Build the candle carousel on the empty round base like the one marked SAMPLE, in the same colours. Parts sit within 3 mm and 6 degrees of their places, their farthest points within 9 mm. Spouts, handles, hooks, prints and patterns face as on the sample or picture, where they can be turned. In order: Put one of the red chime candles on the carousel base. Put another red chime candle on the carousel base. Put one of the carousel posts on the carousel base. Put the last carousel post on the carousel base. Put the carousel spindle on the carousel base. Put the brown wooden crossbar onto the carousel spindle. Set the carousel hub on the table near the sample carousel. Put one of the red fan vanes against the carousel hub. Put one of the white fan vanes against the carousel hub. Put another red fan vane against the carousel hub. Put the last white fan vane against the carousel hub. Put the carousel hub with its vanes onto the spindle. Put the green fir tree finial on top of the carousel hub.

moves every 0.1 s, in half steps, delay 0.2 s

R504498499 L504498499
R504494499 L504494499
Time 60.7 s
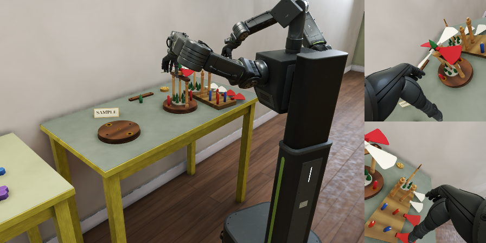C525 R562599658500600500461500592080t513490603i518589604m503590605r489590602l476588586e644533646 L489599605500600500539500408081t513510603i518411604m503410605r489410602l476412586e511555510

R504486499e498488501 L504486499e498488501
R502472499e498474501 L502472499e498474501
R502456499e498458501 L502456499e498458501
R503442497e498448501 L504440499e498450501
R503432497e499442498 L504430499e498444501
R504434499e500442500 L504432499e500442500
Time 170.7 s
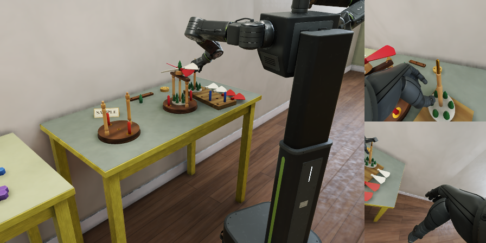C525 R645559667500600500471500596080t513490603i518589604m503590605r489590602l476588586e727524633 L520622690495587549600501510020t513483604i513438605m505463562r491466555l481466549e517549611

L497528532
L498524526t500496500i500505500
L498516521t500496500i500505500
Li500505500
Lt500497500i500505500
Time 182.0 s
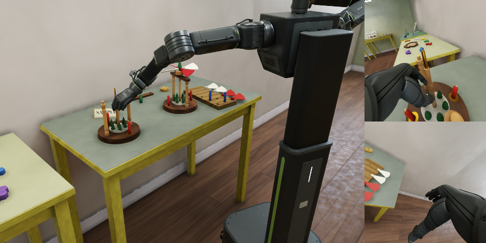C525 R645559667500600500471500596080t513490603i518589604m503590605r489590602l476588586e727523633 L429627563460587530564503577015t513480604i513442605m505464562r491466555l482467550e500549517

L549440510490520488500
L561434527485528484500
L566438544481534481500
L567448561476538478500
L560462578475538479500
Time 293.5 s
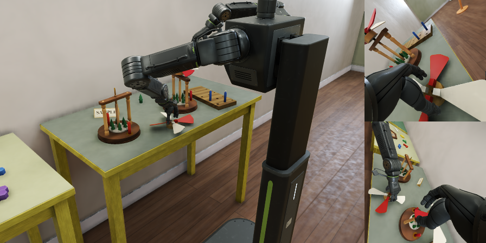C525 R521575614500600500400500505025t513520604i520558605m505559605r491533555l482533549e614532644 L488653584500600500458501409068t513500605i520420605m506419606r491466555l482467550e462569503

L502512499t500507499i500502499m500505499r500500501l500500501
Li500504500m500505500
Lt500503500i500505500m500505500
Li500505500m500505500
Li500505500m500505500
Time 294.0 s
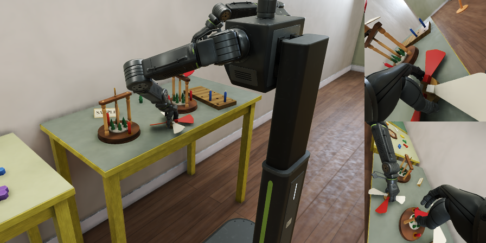C525 R521575614500600500400500505025t513520604i520558605m505559605r491533555l482533549e614532644 L488657584500600501458501409059t513499604i520427605m505427605r492466556l482467550e462571504

Li500505500m500505500
L501498497i500505500m500505500
Li500505500m500501500
Lt501484500i499506499m500506498r500500499l500500499
Lt502465497i499513498m499513496r500500497l500500498
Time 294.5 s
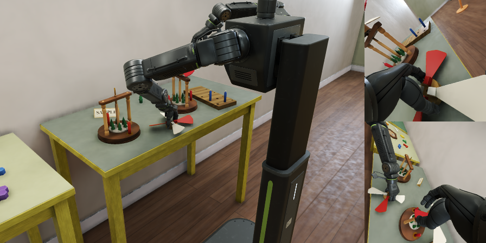C525 R521575614500600500400500505025t513520604i520558605m505559605r491533555l482533549e614532644 L488657584500600501458501409055t513501604i520434605m505434605r492466556l482467550e462571504

Lt503451489i498520495m499520493
Lt503453489i498521494r500500498l501500498
Lt503454488i498523494m500522492r500500498l501500498
Lt504454488r500500498
Lr500500498l500500498
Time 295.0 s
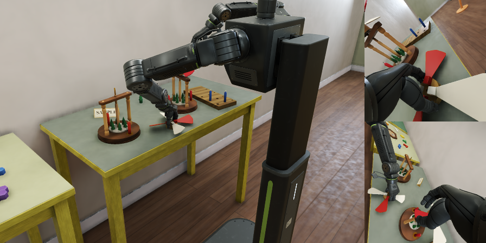C525 R521575614500600500400500505025t513520604i520558605m505559605r491533555l482533549e614532644 L488657584500600501458501409050t512497605i520434605m505434605r492466552l483467547e462571504

hold
Lr500500498l500500498
hold
L501490497r500499498l500499498
L501474497
L497444497500496500500
L492414494500492500500e484454474
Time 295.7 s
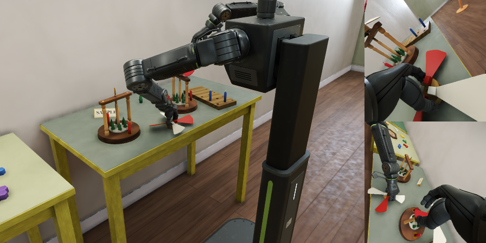C525 R521575614500600500400500505025t513520604i520558605m505559605r491533555l482533549e614532644 L488657584500600501458501409050t512497605i521435605m506434605r492466549l482466544e462570504

L478388490500482500500r500499499l500499499e481442458
L464374486500470500500e481436445
L449368482500460500500e484436436
L439368479500454500500
L430370478500454500500
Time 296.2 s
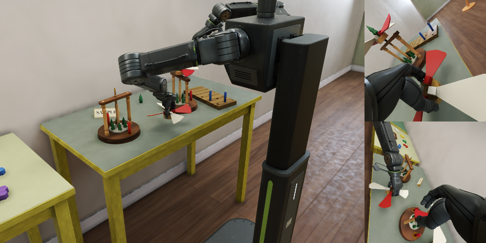C525 R521575614500600500400500504025t513520604i520558605m505559605r491533555l482533549e614532644 L483638583500600501469501405050t512497605i521435605m506434605r492465548l482465543e459560495

L425372479500458500500
L421374481500470500500
L417376484500482500500
L411384482500494500500
L401394478500502500500
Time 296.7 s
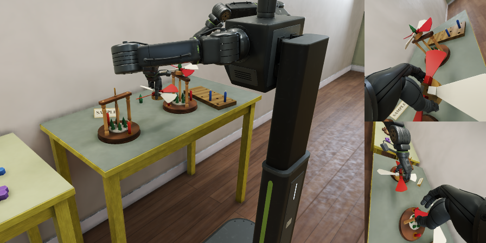C525 R521575614500600500400500505025t513520604i520558605m505559605r491533555l482533549e614532644 L469612579500600501496501400050t512497605i521435605m506434605r492465547l482465543e458549483

L390414469500502500500
L379434462500496500500e506482477
L373458455500488500500e504488484
R504498499 L374478451500482500500e503494489
L389496453501480502500e501500491
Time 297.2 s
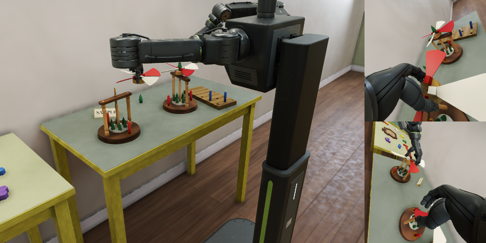C525 R521575614500600500400500505025t513520604i520558605m505559605r491533555l482533549e614532644 L447594574500600501498501400050t512497605i521434605m506435605r492465547l482465543e459544477

L410508461501482502500
L439518471501486502500
L466524483
L485520492
L497512497t505455488i497524494m499522493r499499499
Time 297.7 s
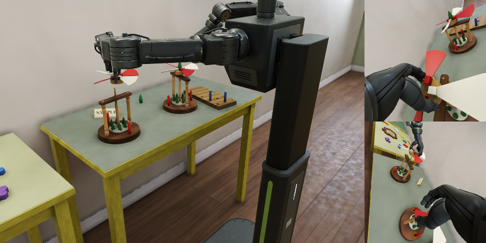C525 R521575613500600500400500505025t513520604i520558605m505559605r491533555l482533549e614532644 L427594566500600501510501400050t512497605i521434605m506435605r492465547l482465543e459545475

hold
hold
hold
L503502503498502501500
L502506506498504501500
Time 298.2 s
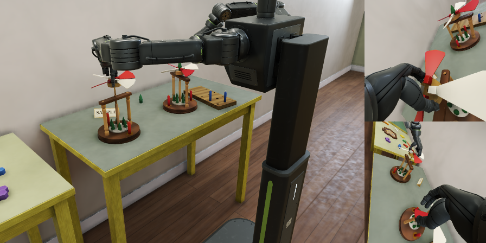C525 R521575614500600500400500505025t513520604i520558605m505559605r491533555l482533549e614532644 L426597565500600501511501401050t514497605i520434605m505435605r491464547l482465542e459545475

L502508508498506501500
L502506508498506501500
L504508505
L503508501
L502510499
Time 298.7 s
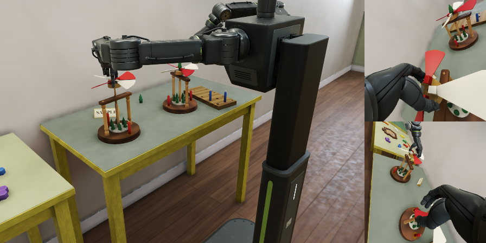C525 R521575614500600500400500505025t513520604i520558605m505559605r491533555l482533549e614532644 L425598566500600500508500400050t514497605i520434605m505435605r491464547l482465542e459546477

L502512499
L502514499
L504518499
L504522499t502455488
L504526499
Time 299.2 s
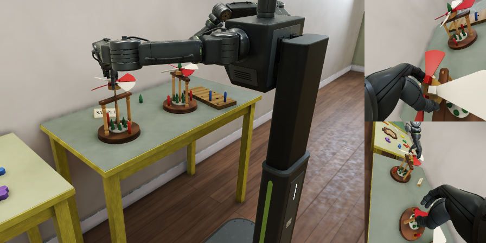C525 R522574614500600500400500505025t513520604i520558605m505559605r491533555l482533549e614532644 L425600567499600500508500400050t514497605i520434605m505435605r491464547l482465542e459547478

L502530499
L502532499
L501532497
L501532497
L501530497
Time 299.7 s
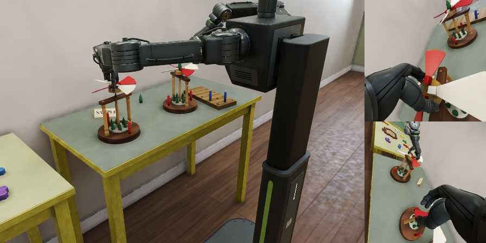C525 R522575614500600500400500505025t513520604i520558605m505559605r491533555l482533549e614532644 L426605567499600500508500400050t513497605i520435605m505435605r491464547l482465542e459549478

L501530497
L501524497
hold
hold
hold
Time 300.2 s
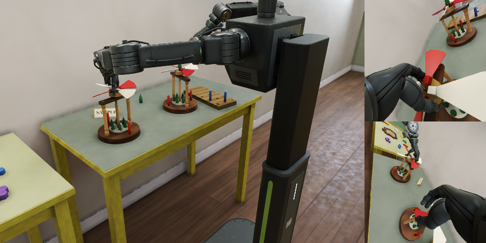C525 R522574614500600500400500505025t513520604i520558605m505559605r491533555l482533549e614532644 L426608567499600500508500400050t513497605i520435605m505435605r491464547l482465542e459550479

hold
L501508497
L501504497t502464494i498518496m499516496
L501502497t500488500i499506499m500506499
L501500496t500501500i500499500m501500500
Lt500501500i500499500m501499500
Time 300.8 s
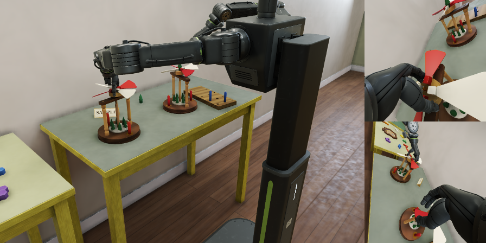C525 R522575614500600500400500505025t513520604i520558605m505559605r491533555l482533549e614532644 L426608567499600500508500400051t512498605i520435605m505435605r491464547l482465542e459550479

Lt500501500i500498500m500498500
Lt500501500i500498500m500498500
Lt500504500i500493500m500493500r500501501l500500501
Lt500506500i500487500m500487500
Lt500503500r500502505l501502504
R502500499 Lt500499500r500501504l501502505
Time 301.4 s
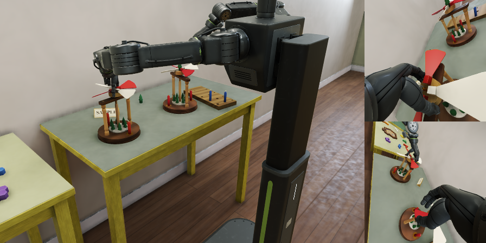C525 R522574614500600500400500505025t513520604i520558605m505559605r491533555l482533549e614532644 L425609566499600500508500400062t512503604i520428606m506429605r491465547l481465543e459550478

Lt500496500
Lr500500502
Ll500500501
R494504495502498499500 L504496499502498499500r500500502l500500501
R482512489502496499500 L505496494501494497500l500500501
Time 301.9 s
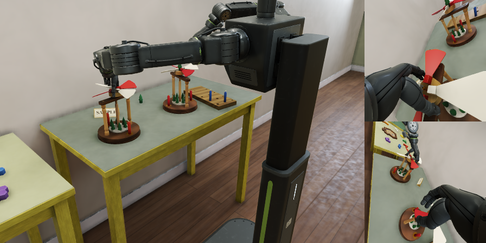C525 R521575614500600500400500505025t513520604i520558605m505559605r491533555l482533549e614532644 L425609567500600500508500400070t512502604i520419605m506420605r491466553l482467548e459550478

R459526477500494500500 L506494492501492497500t500494500i500505500m500505500r500500502l501500502
R432542464500490500500
R409556455500486500500 Lt500495500i500504500m500505500
R394564447501482502500e375522488 Lt500495500i500504500m500505500
R386566441501480502500e370526479 Lt500495500i500505500m500505500
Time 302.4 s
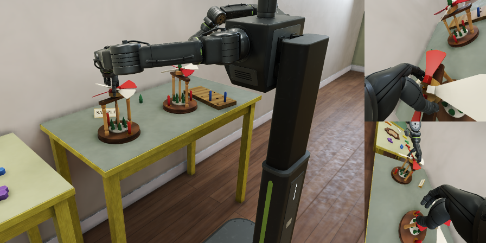C525 R512580609501600500400501499025t513520604i520558605m505559605r491533555l482533549e602534645 L426608566501600501511500401060t513497604i520424605m506424605r491466555l482467550e459550477

R384566435501478502500e369528469 Lt500495500m500505500
R385562431499474503500 Lt500500501i500504500m499500500e498496507
R383556427499470503500 Lt500497500i500501500m500501500
R384550423501468502500 Lt500491500i500502500m500503499r500500498l500500498
R382544417501470502500
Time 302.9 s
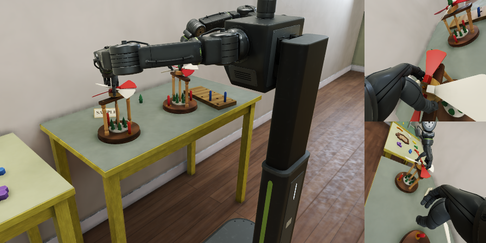C525 R488593597501600500401501483025t513520604i520558605m505559605r491533555l482533549e576539638 L426608566501600501511500401055t512495605i520428605m505428605r491466555l482467550e459549477

R382540417501474504500 Lt501493500r500500498l500500498
R382540421499480504500 Li499503500m500504500r500500498l500500498
R389542432499486504500 Lr500500498
R403540442 Lr500500498l501500498
R424534457501496502500e439554416
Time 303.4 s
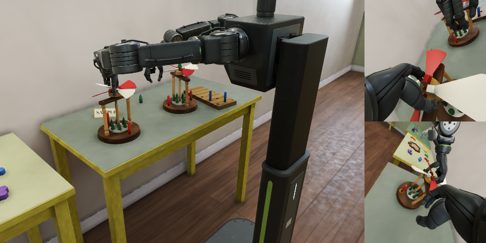C525 R464602581501600500406501466025t513520604i520558605m505559605r491533555l482533549e552548622 L426608565501600501511500401053t513494605i520428605m505428605r491466552l482467547e459549477

R446524468501498502500e457544434 Lt500493500i500503500r500499498l500499498
R469516480501498502500e474528456
hold
hold
R502500499
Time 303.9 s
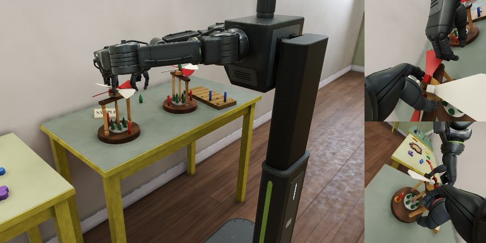C525 R453608575500600500407501464025t513520604i520558605m505559605r491533555l482533549e544555610 L426608566501600501511500401053t513494605i520428605m505428605r491465549l482466545e459549477

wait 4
R504498501
R505498503 L504498501
hold
hold
hold
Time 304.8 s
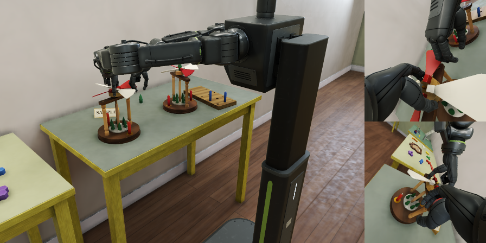C525 R452608575500600500407500464025t513520604i520558605m505559605r491533555l482533549e544555610 L426608566501600501511500401053t513494605i520428605m505428605r491465549l482466545e459549477

R501496504
R499496509
R495496512
R496498514
R497498511
R497498511
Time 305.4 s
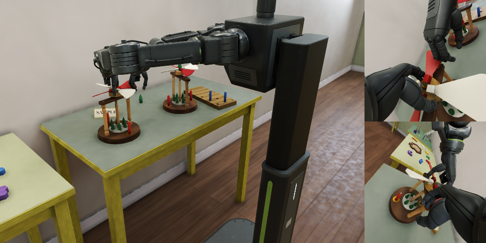C525 R451608577500600500407500464025t513520604i520558605m505559605r491533555l482533549e543555610 L426608566501600501511500401053t513494605i520428605m505428605r491465549l482466545e459549477

hold
R500498506
hold
Rm500500501
hold
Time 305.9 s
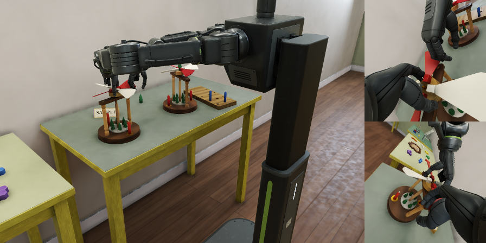C525 R450608578500600500407500464025t513520604i520558605m506559605r491533555l482533549e543555609 L426608566501600501511500401053t513494605i520428605m505428605r491465549l482466545e459549477

hold
R505498496 Lt499493500i500503500
R508498493
R510498491m499500500
R514496491
R523488499m500500499
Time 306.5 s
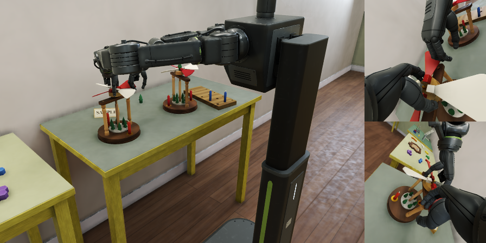C525 R451608578500600500407500464025t513520604i520558605m505559606r491533555l482533549e543555609 L426608566501600501511500401053t512494605i520428605m505428605r491465549l482466545e459549477

R536478510498502501500 L502498499
R561460527498504501500 L502498499501502502500
R585446539500506500500e563462581 L501498497
R605434549500508500500e578450591
R617428554499510498500e588446590 L501498497500502500500
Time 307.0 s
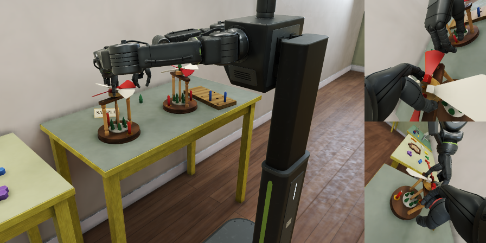C525 R458603580499600500406499466025t513520604i520558605m505559605r491533555l482533549e549552618 L426608566500600501511501401053t512494605i520428605m505428605r491465549l482466545e459549477

R623428554499514498500
R627430553499518498500
R630432548499524498500
R633434545499530498500
R634434540499534498500e612452545
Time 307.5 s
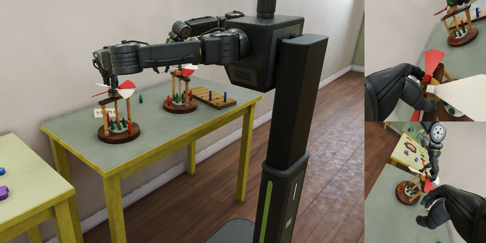C525 R482589591499600500403499476025t513520604i520558605m505559605r491533555l482533549e570542636 L425608565501600501510501400053t512493605i520428605m505428605r491465549l482466545e459549477

R630436535499536498500e609456535
R616440531499534498500
R600448526499528498500
R575462519499522498500
R554474513499514498500
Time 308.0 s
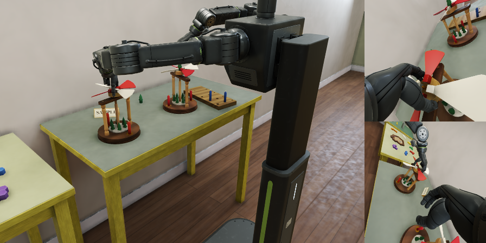C525 R506576598499600500400499498025t513520604i520558605m505559605r491533555l482533549e592534643 L425608565501600501510501400053t512493605i520428605m505428605r491465549l482466545e459549477

R531486507499508498500
hold
Lt501493500m499504500
R504498499
hold
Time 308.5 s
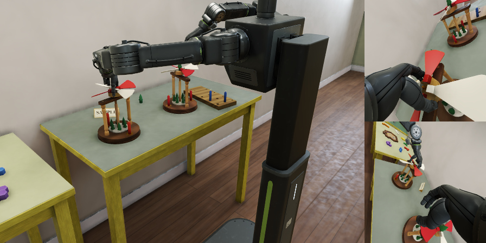C525 R513573600499600500400499505025t513520604i520558605m505559605r491533555l482533549e598533644 L425608565501600501510501400053t512493605i520428605m505428605r491465549l482466545e459549477

hold
L504498499500498500500
L506498498500496500500t500495500i500502500m500503500
Lt500498500i500501500m500501500
Lt500501500i500499500m500499500
Lt500501500i500499500m500499500
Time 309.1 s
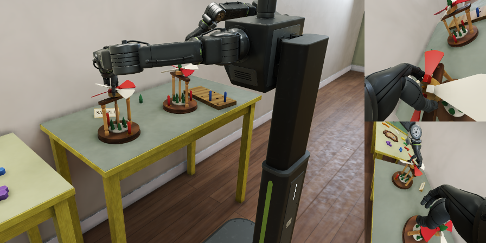C525 R513573600500600500400500505025t513520604i520558605m505559605r491533555l482533549e598532644 L426608565501600501511501401053t513494605i520428605m505428606r491465549l482466545e459549477

Lt500502500i500498500m500498500
Lt500503500i500497500m500497500
Lt500506500i500494500m500494500r500500501l500500501
Li500494500m500494500r500501502
Lt500504500r500502503l500500501
Lr500502503l500500501
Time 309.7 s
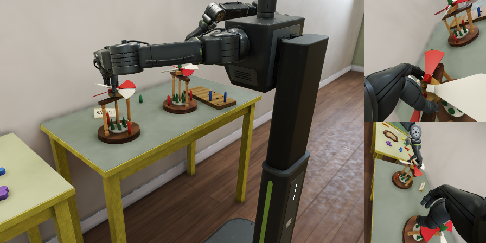C525 R513573600500600500400500505025t513520604i520558605m505559605r491533555l482533549e597532644 L426608565501600501511501401067t512500605i520421605m505421606r492465550l482466546e459549476

Ll500500501
Lr500500502l500500501
Ll500500501
Lr500499502l501501503
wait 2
L502484499
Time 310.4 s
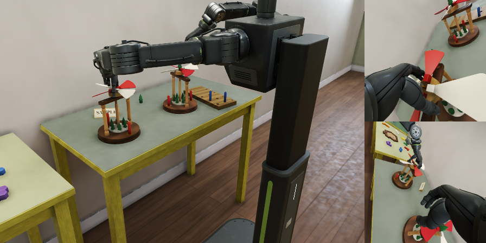C525 R513573600500600500400500505025t513520604i520558605m505559605r491533555l482533549e597532644 L426608565501600501511501401070t512502605i520420605m505419606r492467555l482467549e459549476

L502470499
L502456499
L504448501t500498500i500502500m501502500
L509448508500496500500t500493500i500508500m501508500
L512448519500494500500t500489500i500512500m500511500
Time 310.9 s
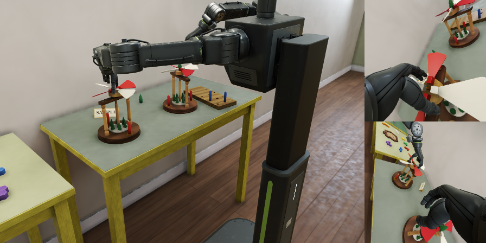C525 R513573600500600500400500505025t513520604i520558605m505559605r491533555l482533549e597532644 L425603565501600501512501401069t512501605i520420605m505420606r492466555l482467550e459548476

Re498504501 L522452545500486500500t500490500i500511500m500511500e494472529
L533456572498478501500t500490500i500506500
L545462599499470503500t500497500i500505500m500506500
L551472616499466503500t500497500
L551490624501466502500t500501500i500501500m500501500
